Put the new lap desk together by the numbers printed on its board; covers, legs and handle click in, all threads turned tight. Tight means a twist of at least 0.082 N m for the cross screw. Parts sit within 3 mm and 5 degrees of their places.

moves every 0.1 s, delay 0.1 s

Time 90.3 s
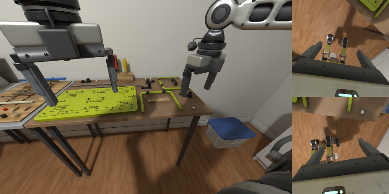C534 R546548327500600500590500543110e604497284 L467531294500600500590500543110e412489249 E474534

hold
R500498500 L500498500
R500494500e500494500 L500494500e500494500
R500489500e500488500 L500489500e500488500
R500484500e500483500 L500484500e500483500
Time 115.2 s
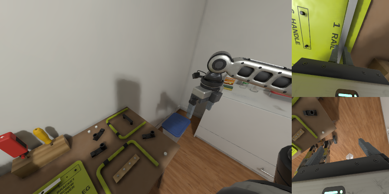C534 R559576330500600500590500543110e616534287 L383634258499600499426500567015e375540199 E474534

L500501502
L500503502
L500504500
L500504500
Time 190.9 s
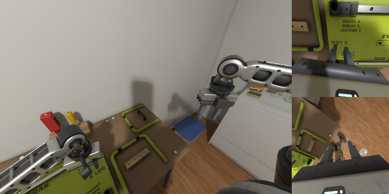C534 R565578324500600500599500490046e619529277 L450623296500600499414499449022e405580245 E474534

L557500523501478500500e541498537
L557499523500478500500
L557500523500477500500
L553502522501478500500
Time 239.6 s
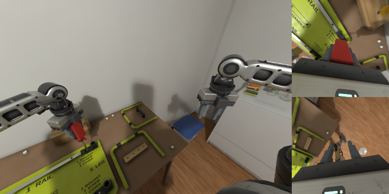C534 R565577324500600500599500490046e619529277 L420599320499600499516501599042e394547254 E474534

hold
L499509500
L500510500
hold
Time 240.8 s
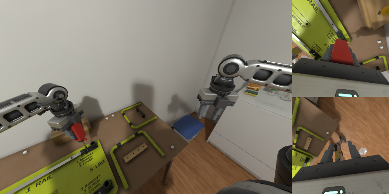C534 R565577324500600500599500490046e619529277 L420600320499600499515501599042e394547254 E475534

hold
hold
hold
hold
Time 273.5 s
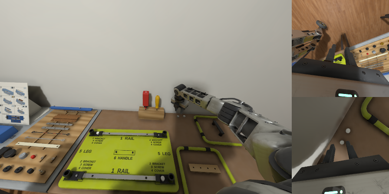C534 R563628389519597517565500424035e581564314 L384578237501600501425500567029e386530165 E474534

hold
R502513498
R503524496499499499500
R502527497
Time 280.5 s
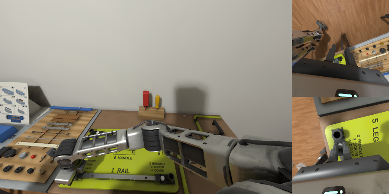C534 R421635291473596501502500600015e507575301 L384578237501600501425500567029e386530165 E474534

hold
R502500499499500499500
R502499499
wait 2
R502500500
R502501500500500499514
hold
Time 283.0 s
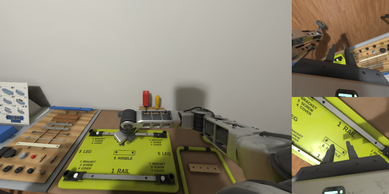C534 R477624327482597519571499570036e559574317 L384578237501600501425500567029e386530165 E474534

R555501535500522499500
R555501535500522500500
R555500535500521500500
R555500535500521499500
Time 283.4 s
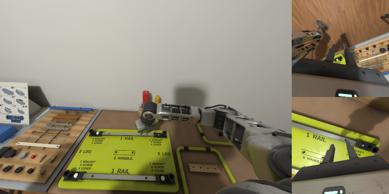C534 R501624342490597523590499543036e577569313 L384578237501600501425500567029e386530165 E475534

R555501535500522499500e527484492
R555501535500522500500
R556500535501521500500
R556500534500521500500
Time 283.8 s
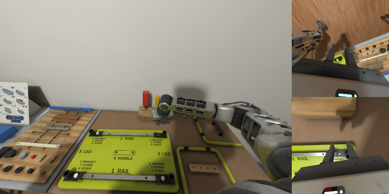C534 R525624358498597525599499511036e589563310 L384578237501600501425500567029e386530165 E475534

R555500534500522500500
R555500534500522499500
R555500534501521499500
R554500533501521500500
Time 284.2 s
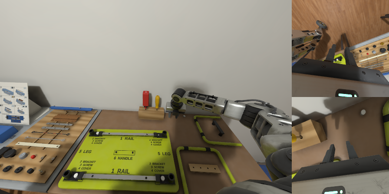C534 R550624373507597524598499478036e595560307 L384578237501600501425500567029e386530165 E475534

R551502531500520500500
R545505528500518500500
R530510519501513499500
R515514510501508499500
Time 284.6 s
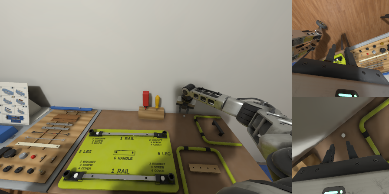C534 R574625387514597521585499448036e591560309 L384578237501600501425500567029e386530165 E475534

R505510504
hold
hold
hold
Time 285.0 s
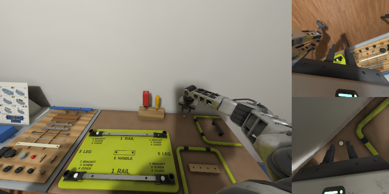C534 R576629389515597521583499444036e590562310 L384578237501600501425500567029e386530165 E475534

R500512499e498501501
R500524498500500501500
R499526499
R499522499
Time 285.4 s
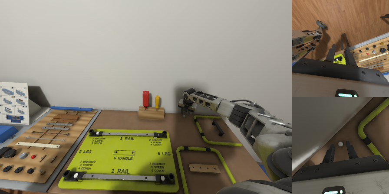C534 R576635388515597521583500444036e589563310 L384578238501600501425500567029e386530165 E475534

R500513500
hold
hold
R500499500500500500464
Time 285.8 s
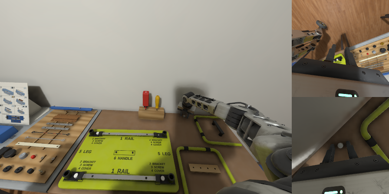C534 R576640388515597521583500444036e586565310 L384578237501600501425500567029e386530165 E475534

hold
hold
hold
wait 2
R500490500
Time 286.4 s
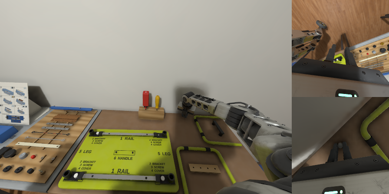C534 R576640388515597521583500444015e586565310 L384578237501600501425500567029e386530165 E474534

R500478500
R500467500
R500463499
R500468500
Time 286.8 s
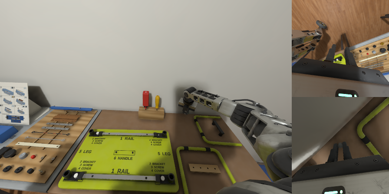C534 R576629388515597521583500444015e590562310 L384578237501600501425500567029e386530165 E474534

R500478500
R500489500
R500497500
hold
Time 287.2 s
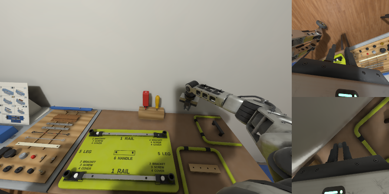C534 R576621388515597521583500444015e592558309 L384578237501600501425500567029e386530165 E474534

hold
B500500499
B496500489
R500500500 B491500472
R502499499 B486501456
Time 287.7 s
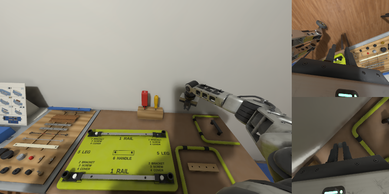C534 R576621388515597521583499444015e591558311 L384578237501600501425500567029e387530164 E475534

L501499500 B483501449
R501500499 B484500454
B490500468
hold
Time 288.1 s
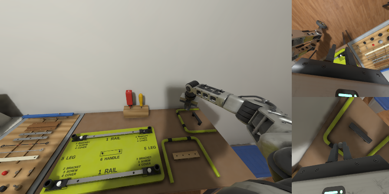C534 R577621388514597521583500444015e591558311 L384578238501600501425500567029e386530165 E474534

R497501501 L499501500
hold
hold
hold
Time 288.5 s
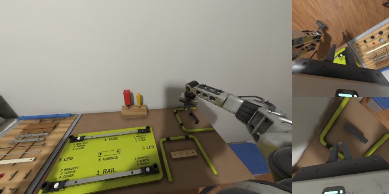C534 R576621388515597521583500444015e592558309 L384578237501600501425500567029e386530165 E475534

hold
R498500499
R490500495500503500500
R479500490500506500500
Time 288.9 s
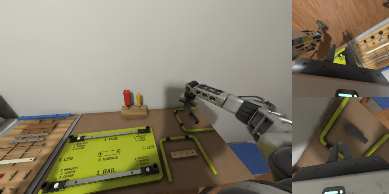C534 R575621388515597521582500443015e593558309 L384578237501600501425500567029e386530165 E475534

R465500485500509500500
R455500480500511500500
R450500477499512500500
R447499476499513500500
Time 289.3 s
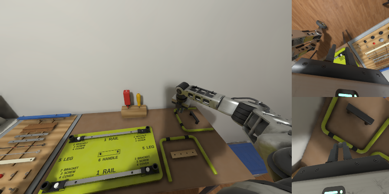C534 R559621380518597519573500432015e590560310 L384578237501600501425500567029e386530165 E475534

R446499476500514500500
R446500476500515500500e473510510
R446500476500515500500
R446499476500514500500
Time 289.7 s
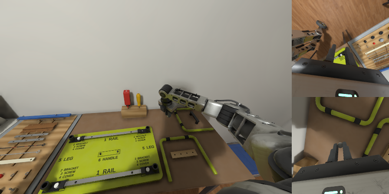C534 R536621370521597515557500418015e580566314 L384578237501600501425500567029e386530165 E475534

R445500476500514500500
R446500476500514500500
R446501475500514501500
R448504476500514501500e456507502
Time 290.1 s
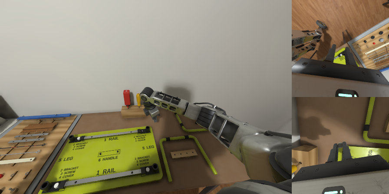C534 R512621359524597510539500408015e563571317 L384578237501600501425500567029e386530165 E475534

R456514480500514500500
R467523485500514500500
R483526491500511500500
R495521497500507501500
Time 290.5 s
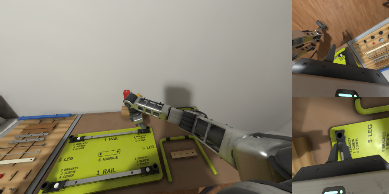C534 R494628351526597504519500402015e546575316 L384578237501600501425500567029e386530165 E474534

R500512500
hold
hold
hold
hold
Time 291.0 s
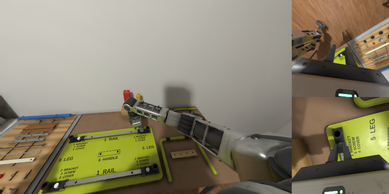C534 R494632351525597504515500401015e544578314 L384578237501600501425500567029e386530165 E474534

R501501500
R501502501
R501504501
R500505500
R500506499
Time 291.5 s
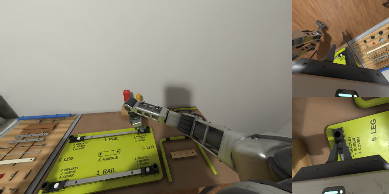C534 R494634351525597503515500401015e544578314 L384578237501600501425500567029e386530165 E474534

R500505500
R500505500
R500506500
R500508500
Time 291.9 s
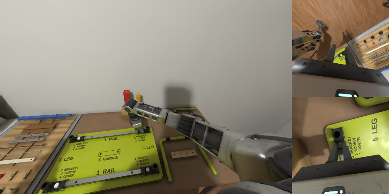C534 R494635351525597504515500401015e543578314 L384578237501600501425500567029e386530165 E475534

R501510500
R501512500
R501514500
R501516501
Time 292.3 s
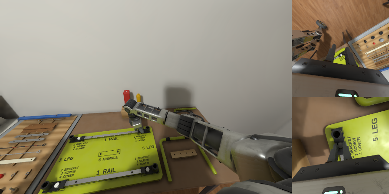C534 R494635351526597504515500401015e543579314 L384579238501600501425500567029e386530166 E475534

R501518501
R500502502500500500500
R500502501
hold
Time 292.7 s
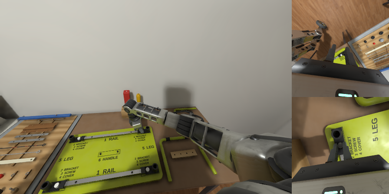C534 R494635351526596504515500401015e543578313 L384578237501600501425500567029e386530165 E475534

hold
hold
R500502500499500500500
hold
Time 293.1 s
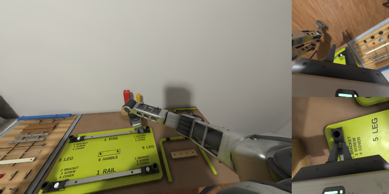C534 R494635351526597504515500401015e543579314 L384578237501600501425500567029e386530165 E475534

R501501499
R501499499
hold
hold
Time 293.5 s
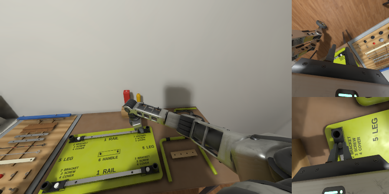C534 R494635351525597504515500401015e543579314 L384578237501600501425500567029e386530165 E475534

R501500499
R501501499499499500513
hold
R500501500500500500500
hold
R500498500
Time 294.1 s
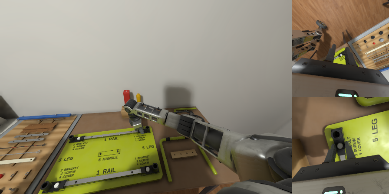C534 R494636351525597504515500401028e543579314 L384578237501600501425500567029e386530165 E474534

R500485500
R503473500500500500511
R515473497500500502500
R530479493499501504500
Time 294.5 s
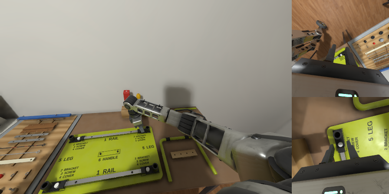C534 R495628351525597504515500401039e544577315 L384578237501600501425500567029e386530165 E474534

R544489491498501506500
R552498489498500507500e562499489
R555502488499500507500
R555502488499501507500
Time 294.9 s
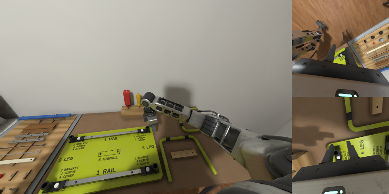C534 R515624346516599502515500401039e566578312 L384578237501600501425500567029e386530165 E475534

R554502488498501507500
R553503489498501507500
R550505490499501506500
R543507491499500505500
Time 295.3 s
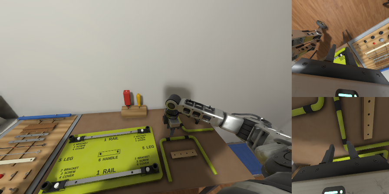C534 R539625341505600500513499401039e593572302 L384578237501600501425500567029e386530165 E475534

R527511494499500504500
R512514498
R504510500
R501503500500500500500
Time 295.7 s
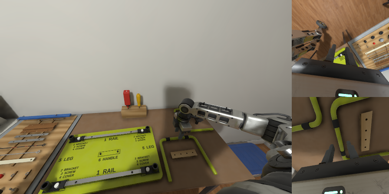C534 R549630339500600499513499401039e604564295 L384578237501600501425500567029e386530165 E475534

hold
R500500500
R500502500
R500512500
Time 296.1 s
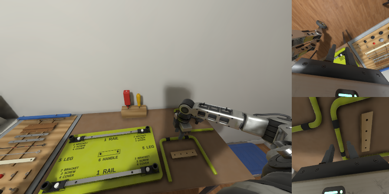C534 R549630339500600499513499401039e604564295 L384578237501600501425500567029e386530165 E474534

R500522501501501500500
R500524501
R500521500
R500513500
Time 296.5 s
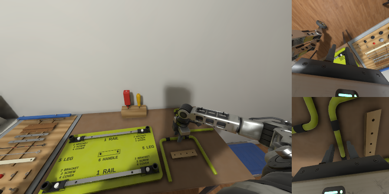C534 R549639340500600500512500401039e603568294 L384578237501600501425500567029e386530165 E474534

hold
hold
R500499500500500500460
hold
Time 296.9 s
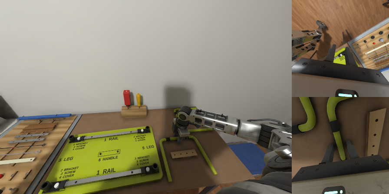C534 R549641340500600500512500401038e602569294 L384578237501600501425500567029e386530165 E475534

R500500500
hold
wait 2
R500489500
R500477500e505486504
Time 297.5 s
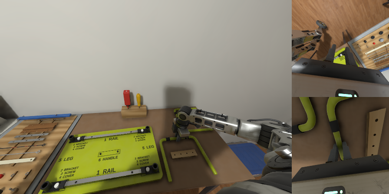C534 R549641339500600500512500401015e602569294 L384578237501600501425500567029e386530165 E475534

R500462501502498500500
R498451500504496500500
R489445499506493501500
R478446498509489502500
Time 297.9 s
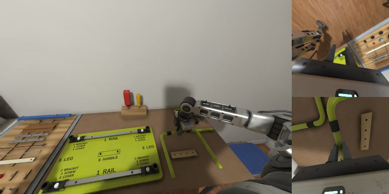C534 R548623340500600505517505402015e606561295 L384578237501600501425500567029e386530165 E475534

R463456496512486503500
R449468493514484505500
R441479492515483506500
R438485491515483507500
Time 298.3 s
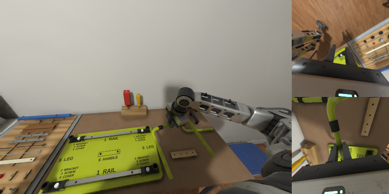C534 R527605337489596526539528413015e600564300 L384578237501600501425500567029e386530165 E475534

R436486490515483509500
R436485490514483510500
R436485489513483510500e465520513
R436486489513482511500e465517511
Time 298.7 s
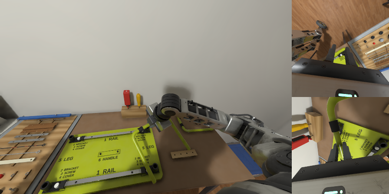C534 R502599333470587539553549431015e589573304 L384578237501600501425500567029e386530165 E474534

R436485488512482512500e465516508
R436485487511483513500e465515505
R436485487510483514500e466513503
R436485486509482514500e467512502
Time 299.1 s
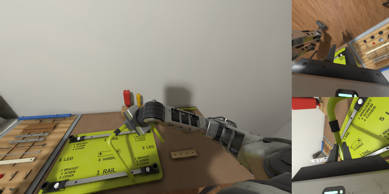C534 R470592327441569542556572460015e569582308 L384579237501600501425500567029e386530165 E474534

R436484486508482515500e467510501
R437484486507483515500e468508500
R437484485507483516500e467505500
R437484485506483516500
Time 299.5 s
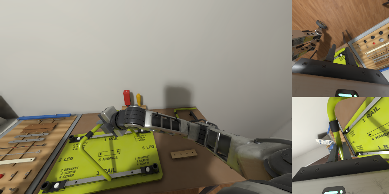C534 R445586321421551532548586481015e558585309 L384579237501600501425500567029e386530165 E475534

R438485485504482516500
R439484485503482517500
R439484484502483518500e463487506
R441485484500483517500e461476511
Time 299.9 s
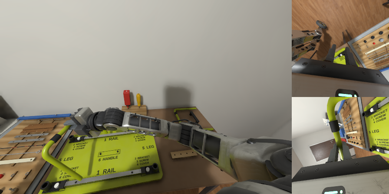C534 R418579314405528511527596497015e542585309 L384578237501600501425500567029e386530165 E475534

R453489488499486513500e467470513
R466492492499490510500e473464515
R471494493499492509500
R477500498499494508500
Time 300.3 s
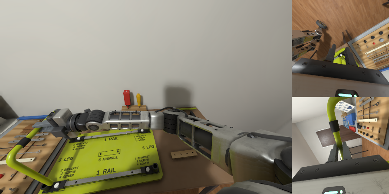C534 R398574307401509491509600501015e526572314 L384578237501600501425500567029e386530165 E475534

R486509502499496505500e478467504
R494511503499497503500
hold
hold
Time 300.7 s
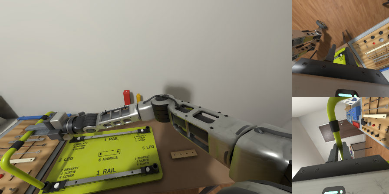C534 R393577307401501484501600500015e517558316 L384579237501600501425500567029e386530165 E474534

hold
hold
R500500501
R500501502
R500502502
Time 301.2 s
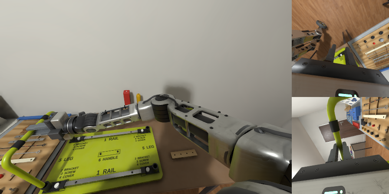C534 R393577307401501485501600500015e517557316 L384579237501600501425500567029e386530165 E475534

R500504501
R500506500
R500506500
R500505500
